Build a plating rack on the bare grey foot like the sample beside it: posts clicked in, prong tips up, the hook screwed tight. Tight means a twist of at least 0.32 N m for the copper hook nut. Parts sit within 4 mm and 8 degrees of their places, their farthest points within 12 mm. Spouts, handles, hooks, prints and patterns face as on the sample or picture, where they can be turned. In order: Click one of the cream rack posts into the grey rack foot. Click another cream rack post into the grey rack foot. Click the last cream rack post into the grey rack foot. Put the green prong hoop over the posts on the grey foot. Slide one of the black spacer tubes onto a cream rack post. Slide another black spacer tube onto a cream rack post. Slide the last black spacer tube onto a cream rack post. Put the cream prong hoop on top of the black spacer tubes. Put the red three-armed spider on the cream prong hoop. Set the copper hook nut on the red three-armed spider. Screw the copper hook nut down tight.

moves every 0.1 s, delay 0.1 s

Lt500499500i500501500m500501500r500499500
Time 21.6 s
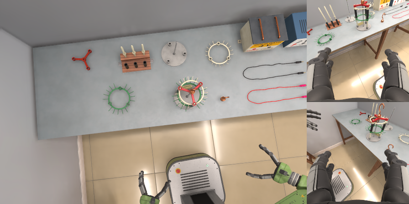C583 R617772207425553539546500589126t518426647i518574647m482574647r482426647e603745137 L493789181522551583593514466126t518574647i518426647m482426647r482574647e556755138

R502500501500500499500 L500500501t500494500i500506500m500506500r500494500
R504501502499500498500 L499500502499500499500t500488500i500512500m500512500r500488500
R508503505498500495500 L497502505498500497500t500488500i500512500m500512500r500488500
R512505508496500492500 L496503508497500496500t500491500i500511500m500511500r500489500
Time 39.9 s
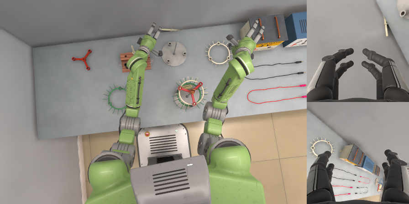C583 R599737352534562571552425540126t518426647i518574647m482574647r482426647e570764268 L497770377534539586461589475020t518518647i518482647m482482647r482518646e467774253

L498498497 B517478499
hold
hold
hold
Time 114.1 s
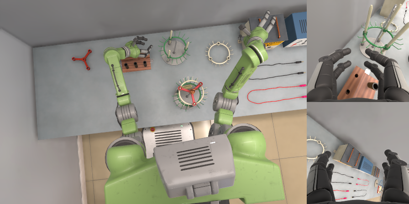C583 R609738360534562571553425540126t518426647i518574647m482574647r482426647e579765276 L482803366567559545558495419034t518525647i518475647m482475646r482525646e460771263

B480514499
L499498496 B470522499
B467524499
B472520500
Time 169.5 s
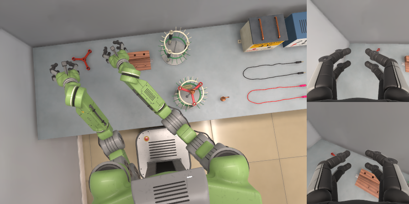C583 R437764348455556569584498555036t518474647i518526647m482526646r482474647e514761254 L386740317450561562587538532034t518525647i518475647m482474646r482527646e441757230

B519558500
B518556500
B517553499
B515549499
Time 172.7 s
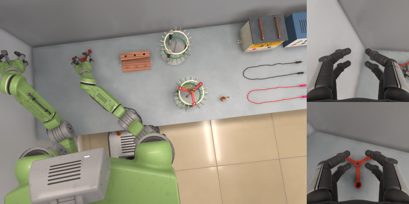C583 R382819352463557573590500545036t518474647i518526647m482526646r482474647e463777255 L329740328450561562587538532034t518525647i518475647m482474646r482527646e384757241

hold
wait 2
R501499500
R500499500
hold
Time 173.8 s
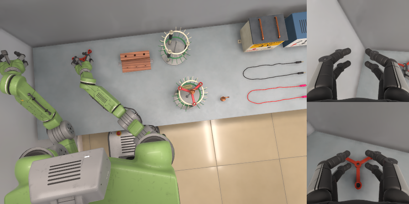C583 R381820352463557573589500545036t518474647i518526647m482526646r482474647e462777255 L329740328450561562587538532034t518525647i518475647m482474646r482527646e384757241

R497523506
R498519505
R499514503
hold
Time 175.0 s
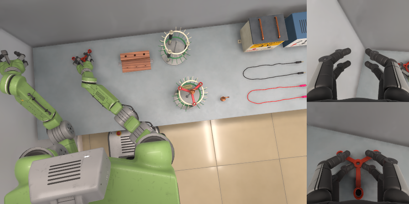C583 R379830356463557573589500545036t518474647i518526647m482517644r482484645e458775259 L328740328450561562587538532034t518525647i518475647m482474646r482527646e384757241

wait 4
Rm500484493
hold
hold
R501492499
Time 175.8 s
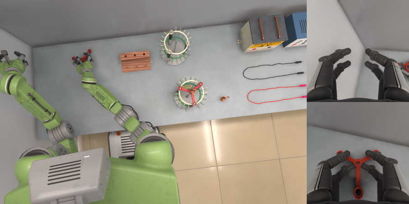C583 R379830356463557573589500545036t518474647i518526647m482516644r482485645e458775259 L329740328450561562587538532034t518525647i518475647m482474646r482527646e384757241

R502485500
R506476500500502500500
R513470500500505500500
R524466500500509500500
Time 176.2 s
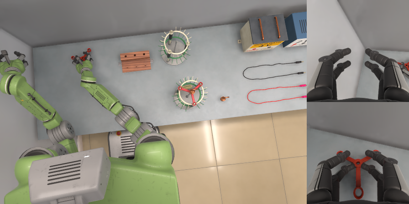C583 R380824356464557574590500544036t518474647i518526647m482516644r482485644e460775258 L328740328450561562587538532034t518525647i518475647m482474646r482527646e384757241

R535466501500512500500
R543468502500513500500
R547471503500513500500
R549473504500513500500
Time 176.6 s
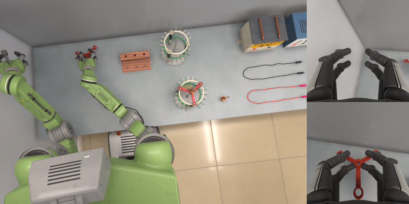C583 R394811356475558578595500530036t518474647i518526647m482516644r482485644e465777254 L329740328450561562587538532034t518525647i518475647m482474646r482527646e384757241

R550474504501512500500
R551476504501511500500
R551477503500511500500
R551479503500511499500
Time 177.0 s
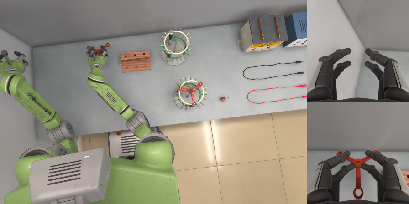C583 R414800358488557581599501514036t518474647i518526647m482516644r482485644e473779251 L329740328450561562587538532034t518525647i518475647m482474646r482527646e384757241

R552480503500511499500
R553481504500510500500
R554481504500510500500
R554482503500510499500
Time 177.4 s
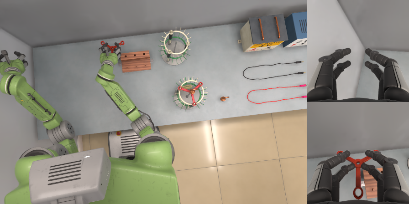C583 R436791360500558582600501500036t518474647i518526647m482516644r482485644e479779248 L329740328450561562587538532034t518525647i518475647m482474646r482527646e384757241

R553482503500510499500
R553483504500510500500
R553484504500510500500
R553484503501510500500
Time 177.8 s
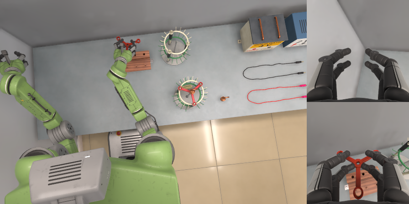C583 R459784361511558581599500486036t518474647i518526647m482516644r482485644e484779247 L329740328450561562587538532034t518525647i518475647m482474646r482527646e384757241

R553485503501510499500e508500503
R553486503500511499500e507500506
R554488503500511500500e507498507
R554488503500511500500e508497507
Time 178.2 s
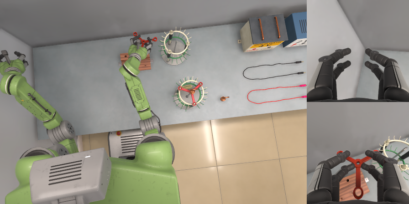C583 R481778363523557579596500472036t518474647i518526647m482516644r482485644e488778249 L329740328450561562587538532034t518525647i518475647m482474646r482527646e384758241

R553489503500511500500e508496509
R553491503500512499500e508496510
R553494503500513499500e508496511
R548498503500512500500e508497511
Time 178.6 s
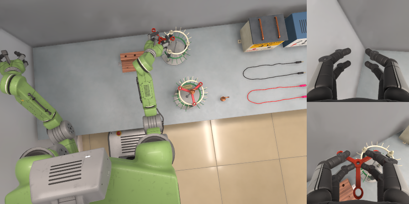C583 R504774365535558574590500457036t518474647i518526647m482516644r482485644e492777252 L329740328450561562587538532034t518525647i518475647m482474646r482527646e384757241

R541500502500511500500e507498510
R529501501501509500500e504499507
R517501500501506499500e502499504
R507501499e501500502
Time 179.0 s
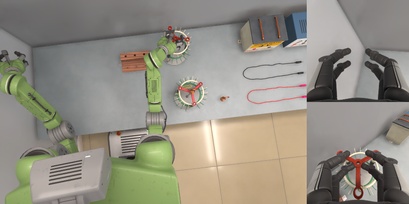C583 R522774366546558568583501444036t518474647i518526647m482516644r482485644e495776256 L329740328450561562587538532034t518525647i518475647m482474646r482527646e384757241

R502500499500501500500e500500501
Re500500501
R500499499
R500500499
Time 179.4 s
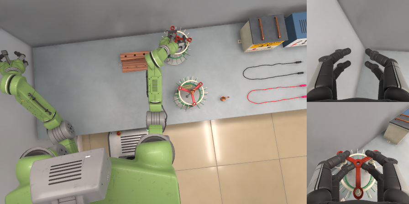C583 R524774366548557567581500442036t518474647i518526647m482516644r482485644e495776256 L329740328450561562587538532034t518525647i518475647m482474646r482527646e384757241

R499503498501499499500
R497507497502499498500
R498511497
R499513498
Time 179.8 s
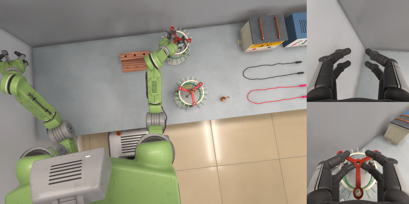C583 R523777365548556568582500442036t518474647i518526647m482516644r482485644e495777255 L329740328450561562587538532034t518525647i518475647m482474646r482527646e384757241

R500514499501500500500
R500514499
R500511499
R500509499
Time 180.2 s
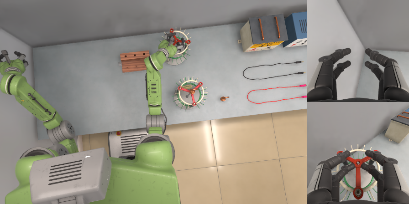C583 R523783365548555568582500442036t518474647i518526647m482516644r482485644e495779252 L329740328450561562587538532034t518525647i518475647m482474646r482527646e384757241

R500505499
hold
hold
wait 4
R500499498
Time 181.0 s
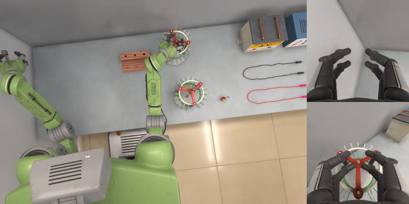C583 R523784365548555568582500442036t518474647i518526647m482516644r482485644e495779251 L329740328450561562587538532034t518525647i518475647m482474646r482527646e384757241

hold
hold
hold
Rm500511499r500489499
Rm500509498r500491498
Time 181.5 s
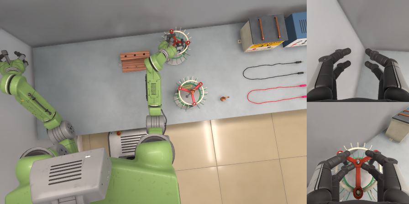C583 R523784365548555568582500442036t518474647i518526647m482515644r482485644e495779251 L329740328450561562587538532034t518525647i518475647m482474646r482527646e384757241

hold
Rm500510500r500490500
R500500499m500505503r500495503
Rm500502503r500498503
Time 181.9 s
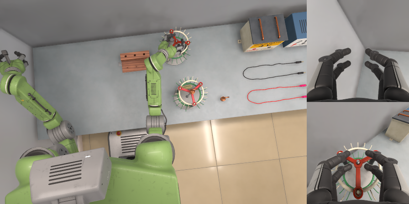C583 R523784365548555568582500442036t518474647i518526647m482525642r482476643e495779251 L329740328450561562587538532034t518525647i518475647m482474646r482527646e384757241

Rm500499503r500501503
Rm500498502
R500499499
hold
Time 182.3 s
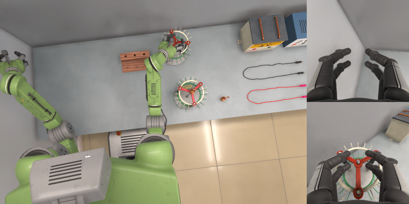C583 R523785365548555568582500442036t518474647i518526647m482527646r482473646e494779251 L329740328450561562587538532034t518525647i518475647m482474646r482527646e384757241

hold
R500494499t500494500i500506500m500505500r500495500
R500488498
R499480497m500505500r500495500
R499475496
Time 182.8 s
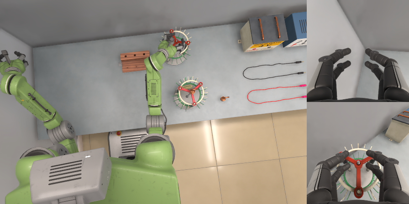C583 R523782365548555568582500442044t518470647i518530647m482530647r482470647e494779252 L329740328450561562587538532034t518525647i518475647m482474646r482527646e384757241

R499477497
R500485497
R500492498
hold
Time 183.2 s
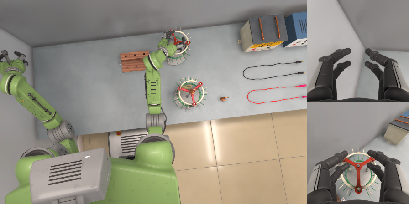C583 R522774364548555568582500442048t518468647i518532647m482532647r482468647e494777254 L329740328450561562587538532034t518525647i518475647m482474646r482527646e384757241

hold
hold
B496498500
B486491500
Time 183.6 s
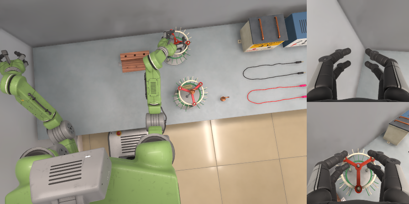C583 R522773364548555568582500442048t518468647i518532647m482532647r482468647e494776254 L329740328450561562587538532034t518525647i518475647m482474646r482527646e384757241

B473483499
B466478499
B468479499
B478486499
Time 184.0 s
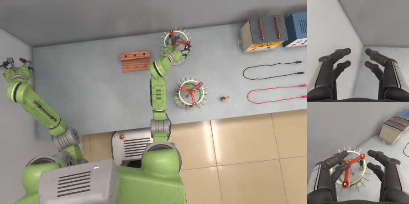C583 R531773354548555568581500442048t518468647i518532647m482532647r482468647e501776245 L337740318450561562587538532034t518525647i518475647m482474646r482527646e391757232

hold
hold
hold
hold
